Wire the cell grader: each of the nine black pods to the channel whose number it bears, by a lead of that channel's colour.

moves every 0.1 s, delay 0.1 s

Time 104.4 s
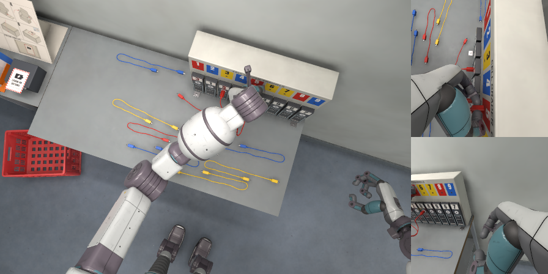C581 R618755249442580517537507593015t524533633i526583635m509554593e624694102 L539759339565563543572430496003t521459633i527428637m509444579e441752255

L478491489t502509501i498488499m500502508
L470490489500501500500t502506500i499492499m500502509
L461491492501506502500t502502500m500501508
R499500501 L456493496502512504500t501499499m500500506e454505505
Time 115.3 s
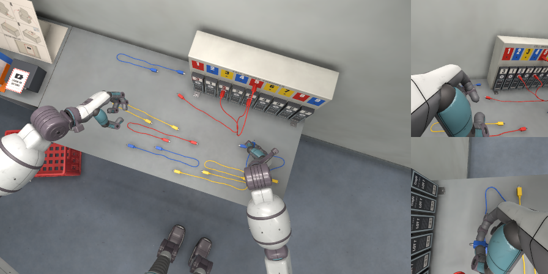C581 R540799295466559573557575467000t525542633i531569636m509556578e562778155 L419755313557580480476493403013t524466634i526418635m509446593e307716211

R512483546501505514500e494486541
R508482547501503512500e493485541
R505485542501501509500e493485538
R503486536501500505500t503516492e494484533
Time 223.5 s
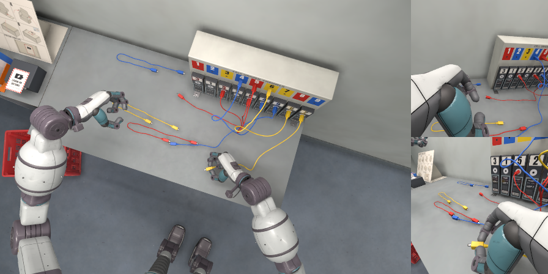C581 R496804270439578491489503599001t525541633i528569635m509555582e577771143 L419754313557580480476493403014t524466633i526418636m509446593e339763208

R514476506494516504500t501509497i501490495
R516479507494517504500t501511496i502489494
R517482508495518504500t502513495i503488493m500500499
R516483508495518505500t502514494i503486492
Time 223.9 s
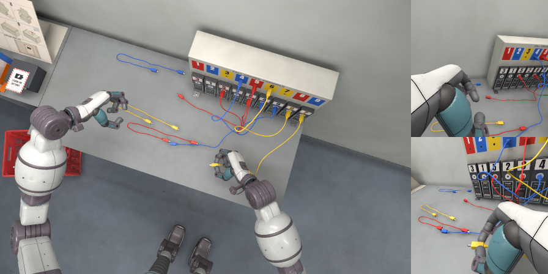C581 R502794273433575500512511599001t524541633i527569636m509556579e577772140 L419754313557580480476493403014t524466633i526418636m509446593e339763208

R516485507495517505500t502515493i503484491
R516486508496517504500t502516493i501483490
R516487508496518504500e493505498
R515488507496518504500
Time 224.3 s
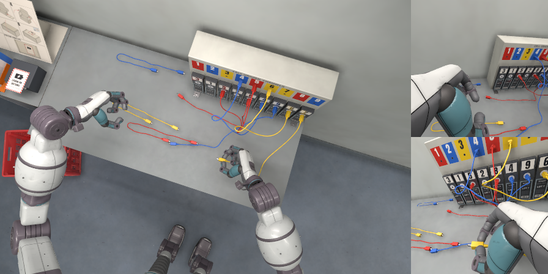C581 R509788277430570513536519591000t525542633i528569636m509556579e574774139 L419754313557580480476493403014t524466633i526418636m509446593e339763208

R515489507496518504500
R515490508496518505500
R515489508496518505500
R514489508496517504500
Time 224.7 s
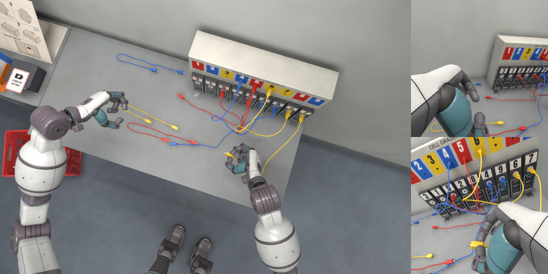C581 R516782281430566527557528577000t525542633i529569636m509556579e570777138 L419754313557580480476493403014t524466633i526418636m509446593e339763207

R514490508496517504500
R515490509496518504500
R515490509496518504500
R515489509496518504500
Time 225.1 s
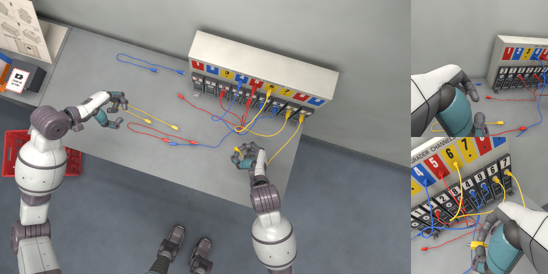C581 R523778285434563541572537558000t525542633i529569636m509556579e563781141 L419754313557580480476493403014t524466633i526418636m509446593e339763208

R515489510496518504500
R515489511495518504500e488502520
R515490511495517505500
R516489512495517505500
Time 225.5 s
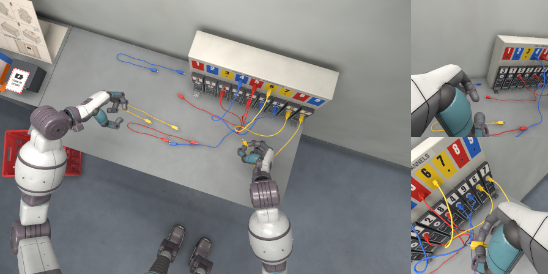C581 R530773290442561554582546535000t525542633i529569636m509556579e557782148 L419754313557580480476493403014t524466633i526418636m509446593e339763208

R517489512495517505500t503516492
R518488513495517505500
R518488515495517505500e491493529
R518488517495517506500e505486530
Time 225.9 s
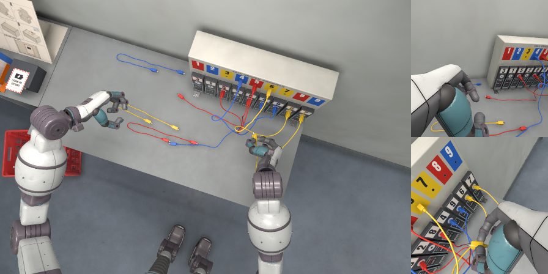C581 R538768295451561563583555511000t525542633i529569636m509556579e552782158 L419754313557580480476493403014t524466633i526418636m509446593e339763208

R520488518495517507500e512482530
R522488520495517507500e516479530
R523486523496517508500e515477532
R524486528496516508500e518472533
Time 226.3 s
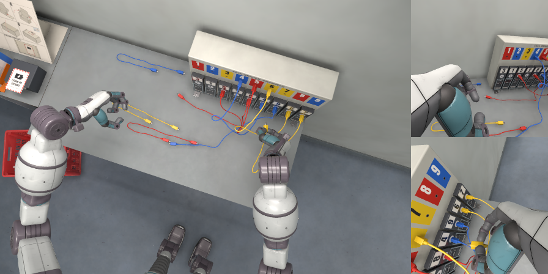C581 R547763304462561570577563487000t525542633i529569636m509556579e555775170 L419754313557580480476493403014t524466633i526418636m509446593e339763208

R524488532497515508500e512473534
R522489534498512506500e514471531
R518493532499508504500e512474526
R515495527500504502500e506480520
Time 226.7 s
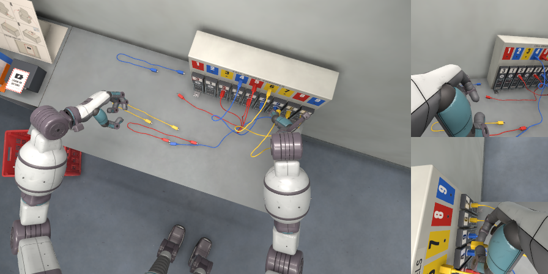C581 R557758318470560574565570470000t525542633i529569636m509556579e561764184 L419755313557580480476492403014t524466633i526418636m509446593e339763208

R510498520t504516492
R504500511
R501500504
Rt503512495i501487492
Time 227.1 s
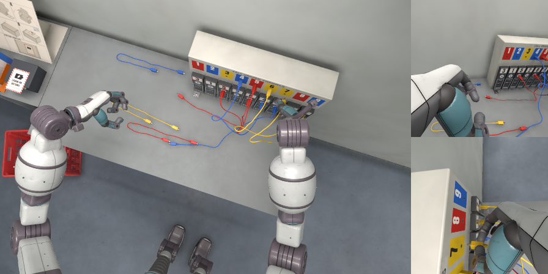C581 R560757325470560574563571469000t526542633i529569636m509556579e562757191 L419755313557580479476492403014t524466633i526418636m509446593e339763207

Rt502508497i500491494m500500499
Rt502507497i500492495
Ri499492495
hold
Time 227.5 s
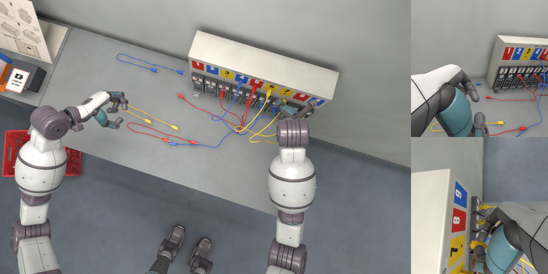C581 R560757325470560575564571469001t527541633i528569636m509556578e562757191 L419754313557580480476493403014t524466633i526418636m509446593e339763207

hold
hold
hold
R500501503502493499500
R500501507503488499500
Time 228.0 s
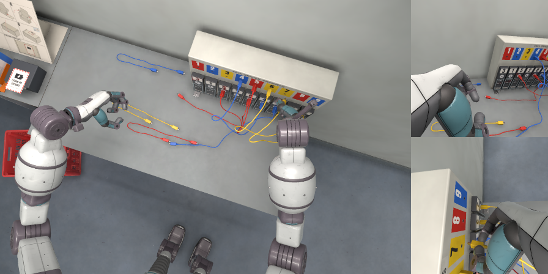C581 R560757325470559575564571469001t527541633i527569636m509556578e562758191 L419754313557580480476493403014t524466633i526418636m509446593e339763208

R502501507503491499500t501509497m500500501
R502500506t500508497
R501501505
R501500506t501508497
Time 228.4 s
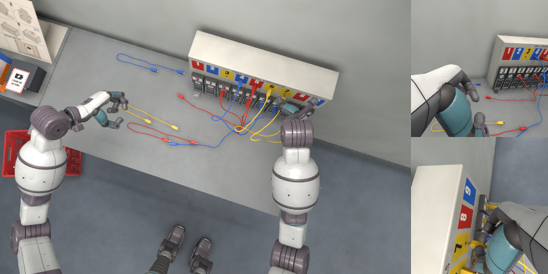C581 R561757328463557573568571479001t527541633i527569636m509556578e564757190 L420754313557580480476493403014t524466633i526418636m509446593e339763208

R502499506
R502500505
hold
Rt501510496i502490495
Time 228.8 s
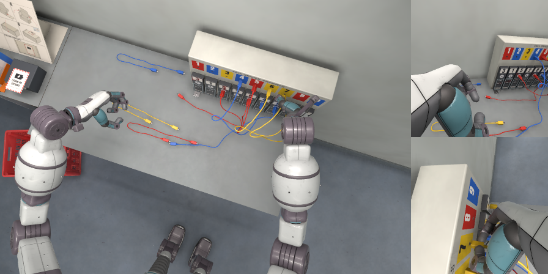C581 R561757330463557573568571479001t526541633i527569636m509556579e563756191 L419754313557580480476493403014t524466633i526418636m509446593e339763208

R500501502t501512495i502489494
Rt502513494i503487493
Rt502515493i503486491
R500500502t502516492i503484490
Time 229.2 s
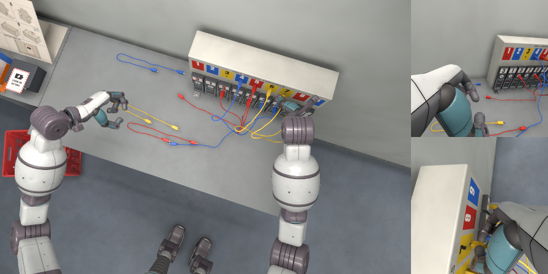C581 R561757330463557573568571479001t526541633i528569636m509556579e563756191 L419754313557580480476493403014t524466633i526418636m509446593e339763208

hold
hold
hold
hold
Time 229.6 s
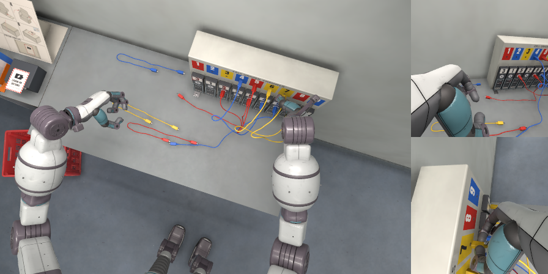C581 R561757330463557573568571479001t526542633i528570636m509556579e563756192 L419754313557580480476493403014t524466633i526418636m509446593e339763208

hold
hold
hold
hold
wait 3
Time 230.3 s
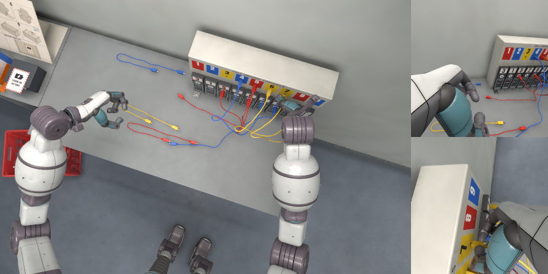C581 R561757330463557573568571479001t526542633i528569636m509556579e563756192 L419754313557580480476493403014t524466633i526418636m509446593e339763207

R499500501499502500500t503523488i504478485
R498500500499504500500t504527485i506474482
R497500500500505500500t504528484i506473481e502498501
R498500501500505500500t504527485i506474482e506496501
R500500502t503523487i505478485m500500498e508494501
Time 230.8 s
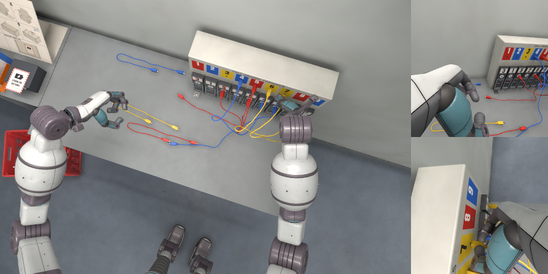C581 R561757330466558575566571476001t527542633i527569636m509556579e563756192 L419755313557580480476493403014t524466633i526418636m509446593e339763208

R500500503t502520490i504481488m500501497e508493502
R501500504t502518491i504482489m500501498e505494502
R502501506t502521489i504480487m500500501e501495504
R502500507t503523487i505477484
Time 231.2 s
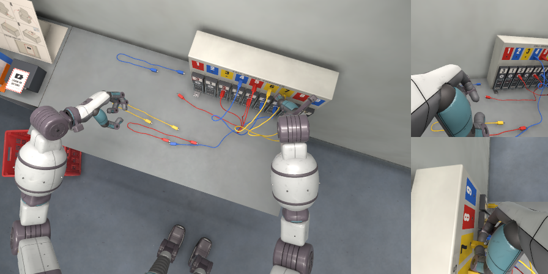C581 R561757330468558575566571474001t526542633i527569636m509557576e566754192 L419754313557580480476493403014t524466633i526418636m509446593e339763208

R502500507t504526485i506475482
R502500507t504528484i506473480
R501500507
R501500507500501500500t503528483
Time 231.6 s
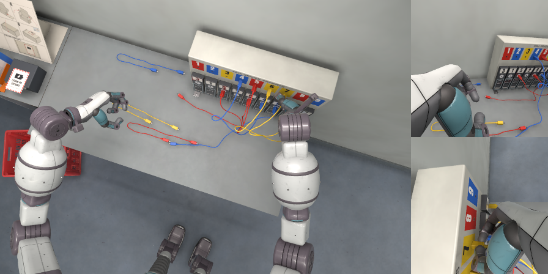C581 R561757331468558575566571474001t525542633i527570636m509556578e566753193 L419754313557580480476493403014t524466633i526418636m509446593e339763208

hold
hold
hold
R501500503t503522488i505478486
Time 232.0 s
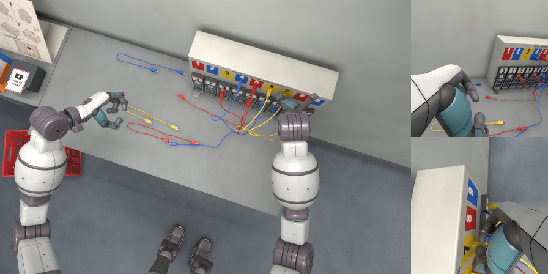C581 R562757331469558576565571473000t524542633i527570636m509556578e566753193 L419754313557580480476493403014t524466633i526418636m509446593e339763208

R500500500t501508497i502492496
R500500500500500500500t500499500i500500499
R500500500i500501500
R500500500t500498500
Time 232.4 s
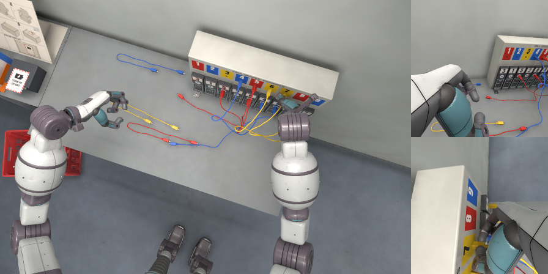C581 R562757331469557576565571473002t524541633i527571636m509556578e566753193 L419754314557580480476493403014t524466633i526418636m509446593e339763208

R500499499i500501500
R500496493t500497500i499503500
R499492486t500493500i499508499m500499504
R495486479t500492500i498512498m500499507
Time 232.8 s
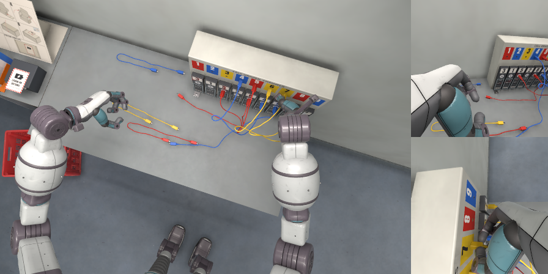C581 R562756329469558576565571473005t524539633i527574637m509556578e566754192 L419755314557580479476492403014t524466633i526418636m509446593e339763207

R488482475t500495500i499508499m500500507e506505489
R477480473499497498500t500499500i500503499m500500507e505504491
R467482474498494496500t500502500i500499500m500500507e502504494
R463487477498490493500m500499506e502502496
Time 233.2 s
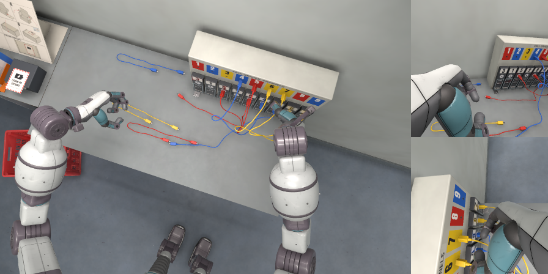C581 R555749318469558575567569474015t524533633i526583635m509555587e568756188 L419754313557580480476493403014t524466633i526418636m509446593e339763207

R463492481498487491500m500499505e504499497
R465496485498485490500
R468499487498484489500
R471502489499484489500
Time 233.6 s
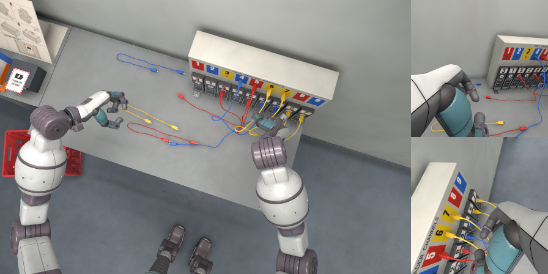C581 R540746310464565567580558486013t524535633i526582635m509554593e569756186 L419754313557580480476493403014t524466633i526418636m509446593e339763208

R472503490500484489500
R473505491501484490500
R474507492502484490500e509498493
R475508492503484490500e510498493
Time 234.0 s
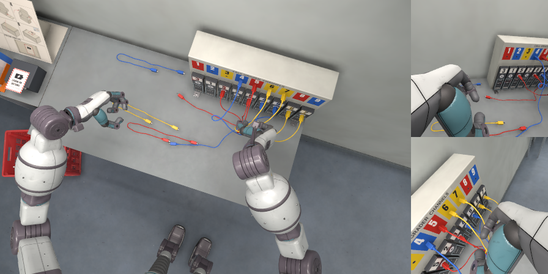C581 R528748305461571559590544506013t524535633i526582635m509554593e572756184 L419755313557580479476492403014t524466633i526418636m509446593e339763208

R476508493503484491500e509499492
R476509494503484491500e507500492
R477510494504484491500e507500491
R477513494504484492500e508501489
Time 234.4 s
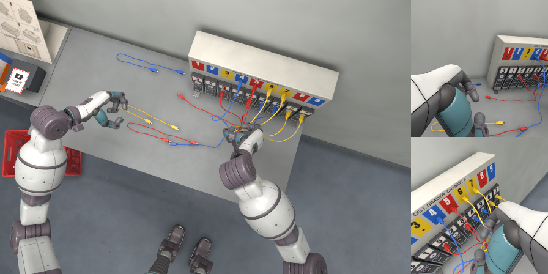C581 R517752302459574553591529529013t524535633i526582635m509554593e575755182 L419754313557580480476493403014t524466633i526418636m509446593e339763208

R477514494504483493500
R477513495505483493500
R478515495505483494500
R477517496505483495500
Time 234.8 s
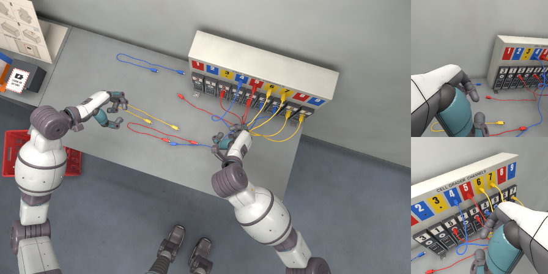C581 R507758300456576548584517552013t524535633i526582635m509554593e578755177 L419754313557580480476493403014t524466633i526418636m509446593e339763208

R476517496505483495500e507500490
R476519496505482496500e508499491
R476521497504482496500e506500491
R476524497503482497500e504501493
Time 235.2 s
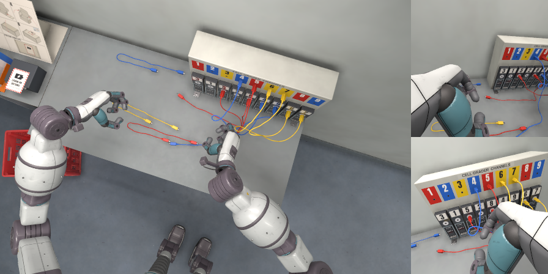C581 R497766297450577540569506573013t524535633i526582635m509554593e581756173 L419755313557580480476493403014t524466633i526418636m509446593e339763208

R475525498503482498500e504500495
R474530498503481498500e503500497
R473532499502481499500e500499500
R472535500501481499500e498498505
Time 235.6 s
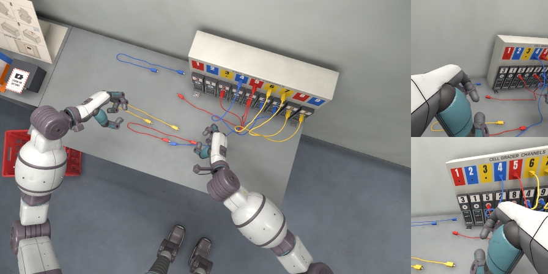C581 R485778296444578529547500588013t524535633i526582635m509554593e582756172 L419755313557580479476492403014t524466633i526418636m509446593e339763208

R472539501500482499500e496498510
R473544501499483499500e493499513
R475544502499485499500e491498515
R478541503500488499500e489499515
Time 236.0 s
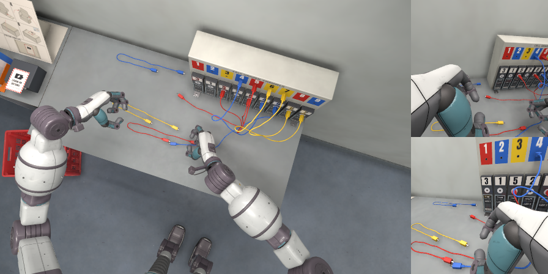C581 R473795295441579514522500597013t524535633i526582635m509554593e580755176 L419755313557580480476492403014t524466633i526418636m509446593e339763208

R483538503500491500500
R488531503499495500500
R491522502499498500500
R495512501
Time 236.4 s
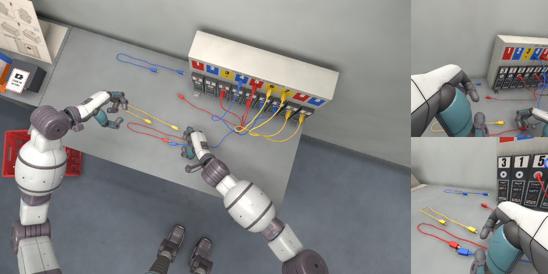C581 R466810296440580506511500599013t524535633i526582635m509554593e575756181 L419755313557580480476493403014t524466633i526418636m509446593e339763208

hold
hold
R501500500
hold
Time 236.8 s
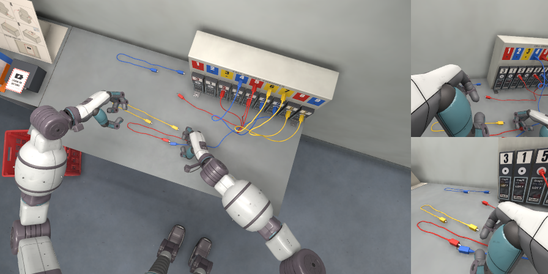C581 R465812296440580506511500599013t524535633i526582635m509554593e573757181 L419754313557580480476493403014t524466633i526418636m509446593e339763208

hold
R493502501
R486505501500499500500
R481508501
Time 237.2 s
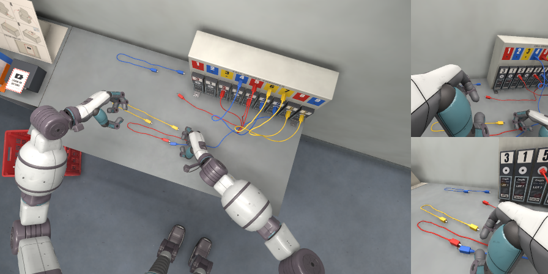C581 R464812296440580506511500599013t524535633i526582635m509554593e573757181 L419754313557580480476493403014t524466633i526418636m509446593e339763208

R481510502501499500500
R484512501
R491513500
R495511500e494503502
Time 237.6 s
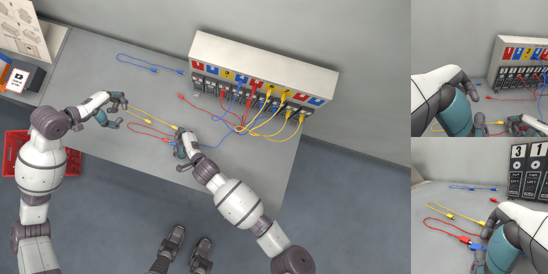C581 R457817297440580506509500600013t524535633i526582635m509554593e567761183 L419755313557580479476492403014t524466633i526418636m509446593e339763208

R498509500
hold
hold
hold
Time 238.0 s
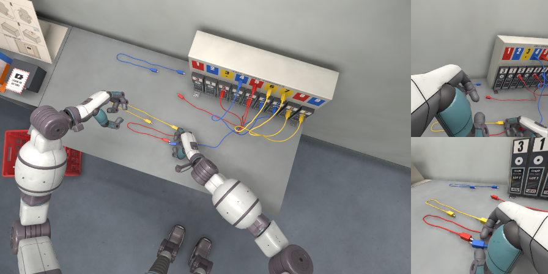C581 R456820297440580506509499600012t525535633i526582635m509554593e565762183 L419754313557580480476493403014t524466633i526418636m509446593e339763208

hold
Rt499502500i500497500
Rt500503500i501495500
hold
Rt500503501i501495500
R501502501i500495500
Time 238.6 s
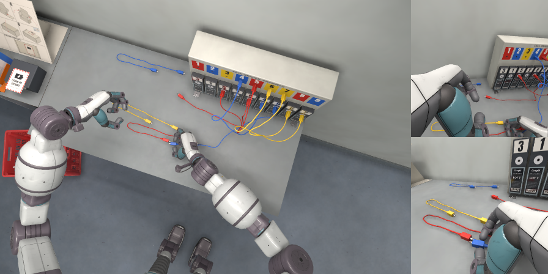C581 R456820296440580506509500600008t525537633i526578635m509554593e565762183 L419755313557580480476493403014t524466633i526418636m509446593e339763208

Rt499502500i500495500
Rt499503500i501495500
Rt499504500i501495500
Rt499504500i501495500
